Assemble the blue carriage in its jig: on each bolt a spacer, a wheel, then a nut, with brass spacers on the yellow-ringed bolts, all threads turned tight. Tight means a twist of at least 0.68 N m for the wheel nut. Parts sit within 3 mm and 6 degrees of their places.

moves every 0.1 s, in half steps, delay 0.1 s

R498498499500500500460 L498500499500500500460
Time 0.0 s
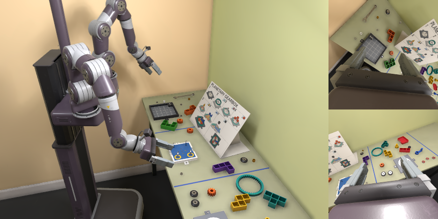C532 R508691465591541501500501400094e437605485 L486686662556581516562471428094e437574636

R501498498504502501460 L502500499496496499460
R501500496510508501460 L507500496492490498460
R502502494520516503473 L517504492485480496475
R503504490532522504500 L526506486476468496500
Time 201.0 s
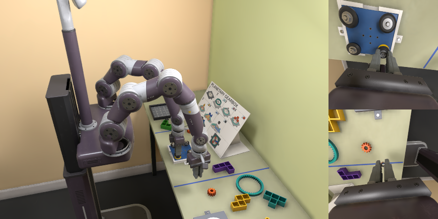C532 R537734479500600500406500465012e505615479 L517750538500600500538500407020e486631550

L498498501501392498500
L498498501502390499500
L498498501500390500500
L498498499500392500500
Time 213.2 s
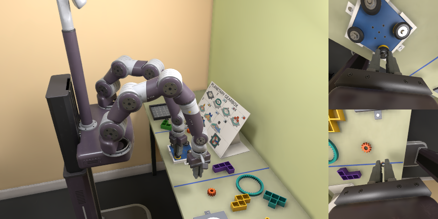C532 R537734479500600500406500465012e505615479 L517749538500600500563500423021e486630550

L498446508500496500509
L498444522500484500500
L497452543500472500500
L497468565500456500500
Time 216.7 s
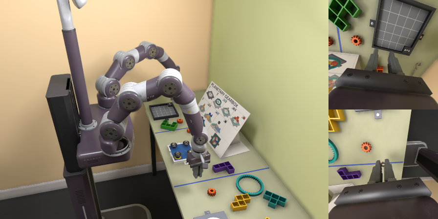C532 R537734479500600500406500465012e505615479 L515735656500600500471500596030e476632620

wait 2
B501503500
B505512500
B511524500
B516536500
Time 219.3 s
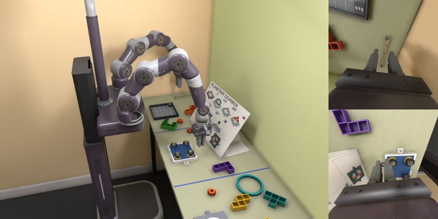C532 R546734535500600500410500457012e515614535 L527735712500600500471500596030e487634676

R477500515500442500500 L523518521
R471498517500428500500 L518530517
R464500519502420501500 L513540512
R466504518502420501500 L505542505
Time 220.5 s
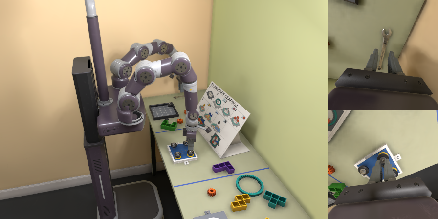C532 R535746543500600500486500401012e518621541 L532748717500600500471500596030e491648680

hold
hold
R499498498
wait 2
R499498498
R499498496
hold
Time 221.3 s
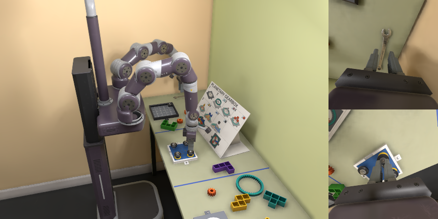C532 R535746542500600500486500401012e518621541 L532748717500600500471500596030e491648680

R499500498
hold
hold
R498504499
R498508499
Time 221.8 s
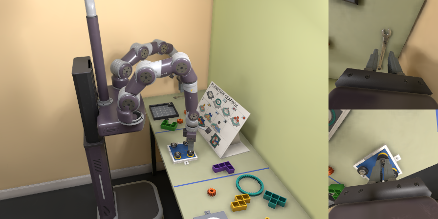C532 R535747542500600500486500401012e518622541 L532748717500600500471500596030e491648680

R498510499
R498512499
R498510499
R499506498
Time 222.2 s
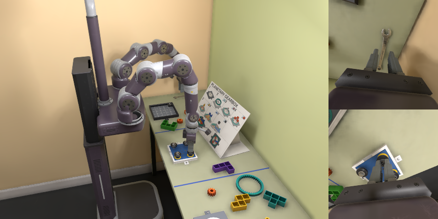C532 R535749542499600500486500401012e520624541 L532748717500600500471500596030e491648680

hold
R499502498
hold
hold
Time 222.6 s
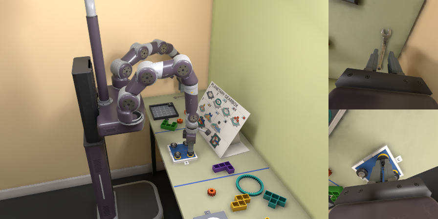C532 R535749543500600500486500401012e520624541 L531748717500600500471500596030e491648680

R499502498502542501500 L499506498500500500497
R499502498501586498500 L499518498
R499502498500602500500 L499532498
R499502498500604500500 L499544498
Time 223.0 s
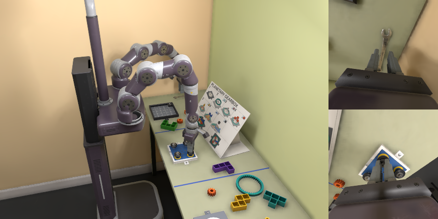C532 R535749542500600501440500420012e520624541 L531752717500600500471500596027e492652680

R499502498498604499500 L501544498
R499502498500604500500 L499536498
R499502498500604500500 L499522498
R499502498500604500500 L498510499501500498473
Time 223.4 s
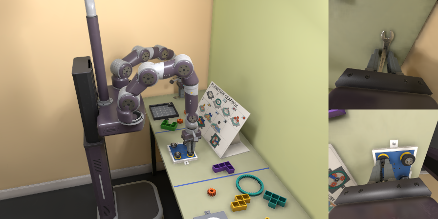C532 R535749542500600501401500485012e521624541 L532761717500600500471500596027e492659681

R499502498500604500500e506502502
R499502498498606499500 L499498498
R499502498498606501500 L499490498
R499502498499604502500 L499476498
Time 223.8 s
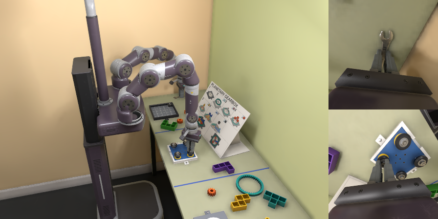C532 R535749542500600500419500559012e523623541 L531761717500600500471500596013e492659681

R499502498498604499500 L499456498
R499502498498604499500 L499440498
R499502498500604500500 L499428498
R499502498498604499500e496504499 L499424498
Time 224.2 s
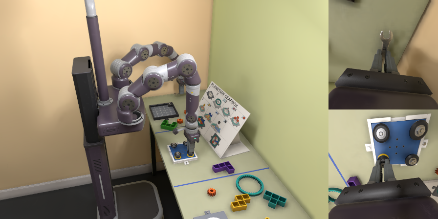C532 R535750543501600500484500599012e525623541 L532749717501600500471500596013e491648680

R497502497498604501500e497506497 L499428498
R497502497499604502500 L499436498
R497502497498604501500 L501450498
R497502497498604501500e500504500 L501468498
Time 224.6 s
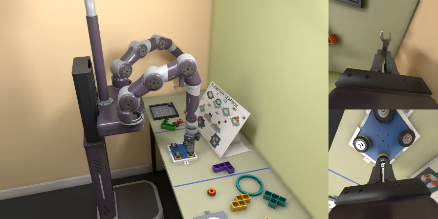C532 R535750543500600500558500581012e525623541 L532736717501600500471500596013e489639678

R497502497498604501500e498506499 L498484499
R497502497498604501500e500506500
R497502497498602501500
R497502497499602502500e498506499 L501498498
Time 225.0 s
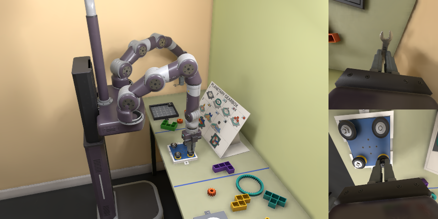C532 R535750543500600500599500516012e526623541 L531734717500600500471501596013e489638678

R497502497500602500500e498504499
R497502497498602499500e498504499
R497502497499602502500e500506500
R497502497499604502500e500506500
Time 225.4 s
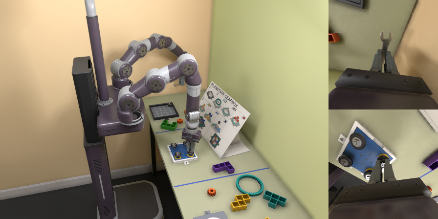C532 R535750543500600500582500443012e526623541 L532734717500600500471500596013e489638678

R497502497498604501500e498506501
R497502497498594499510e498504499
R497502497500558500508e500504500 L499496498
R497502497500520500500e453512496
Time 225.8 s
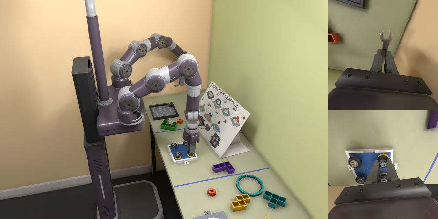C532 R535750542500600500531500405020e526624541 L532734717500600500471500596013e489638678

Re455510498
R496500499500492500500e453510498
R496500499500454500500
R494500498499410502500e503504503
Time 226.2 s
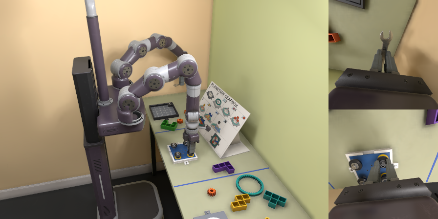C532 R535750542501600500543500410020e525623541 L532734717500600500471500596013e489638678

R497500497499394502500
R499500498500392500500e500502500
R498500499500392500500e498502499
R496498499502392501500e498502499
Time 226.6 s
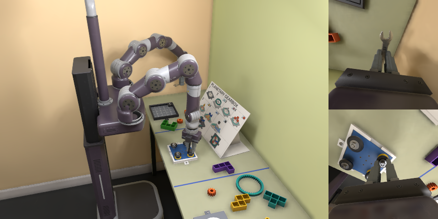C532 R535750542500600500595500469020e526624541 L532734717500600500471500596013e489638678

R496498499502392501500e499500498
R497500497500392500500e497502497
R497500497500392500500
R496500499500392500500
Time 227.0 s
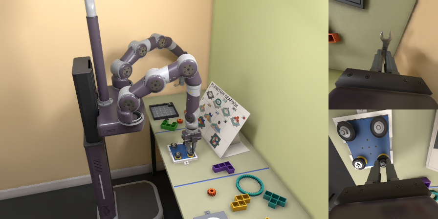C532 R535750542500600500587500550020e525623541 L532734717500600500471500596013e489638678

R498500499500392500500
R498500499500392500500
R496500499500392500500
R496500499500392500500
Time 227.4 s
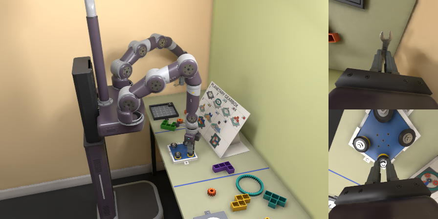C532 R535750542501600500522500598020e526623541 L532734717500600500471500596013e489638678

R497498497500392500500
R499498498500392500500
R499498498500392500500
R500498500500392500500
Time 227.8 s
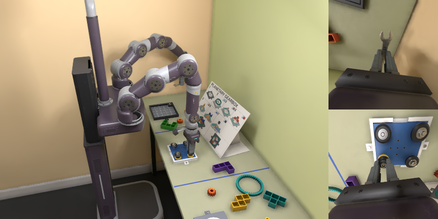C532 R535750542500600500443500582020e525623541 L532734717500600500471500596013e489638678

R498498499500394500500
R498500499500394500500
R499500498500392500500e498502499
R497498497500392500500e500500500
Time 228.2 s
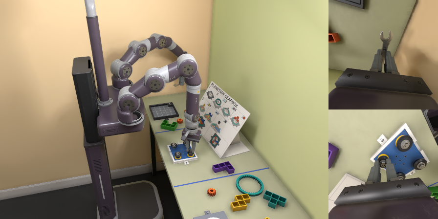C532 R535750542500600500401500514020e525623541 L532734717500600500471500596013e489638678

R496498499502392501500e500500500
R498500499502392501500e502502501
R499500498500392500500e502502501
R499498498500400500500e498502501
